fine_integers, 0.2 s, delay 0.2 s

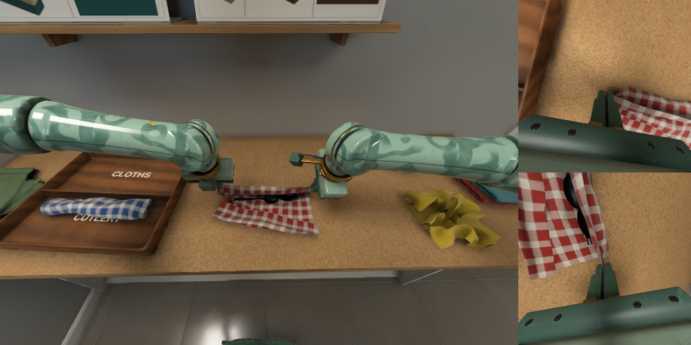R 505 -161 887, 36 1 -93, 93 0 36, 2. L 516 118 887, 36 1 -93, 1 -100 -1, 2. Base. Head 0 46. Camera 194 0 1267, 70 0 -72, 0 -100 0
50521,-16058,88746,20273,20258,3907,177,51581,11845,88741,-30773,-74,-5759,168,0,0,0,6,7986

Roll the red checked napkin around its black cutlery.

50401,-16104,88680,20219,20210,3988,286,51514,11927,88618,-30758,-54,-5815,278,8,-13,2,9,7981
